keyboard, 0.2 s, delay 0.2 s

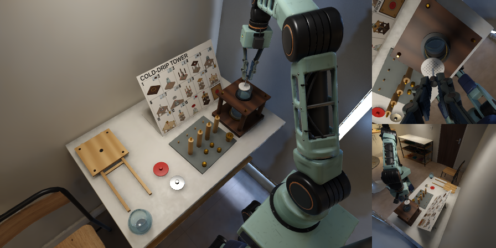R 250 622 721, 0 98 -18, 100 0 1, 13. Base. Camera 914, 1 80 60, 100 -1 0

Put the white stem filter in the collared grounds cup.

> d2 f3 w2 x5
